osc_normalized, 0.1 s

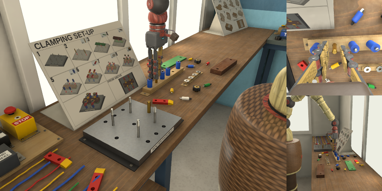R 571 -79 70, 0 0 -100, 10 -99 0, 27. Base. Camera 7 630 460, 59 -65 -49, -75 -67 -1

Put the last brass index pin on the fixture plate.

[-0.002, 0.000, -0.004, 0.000, 0.000, 0.000, 0.59, 0.000, 0.000, 0.000]
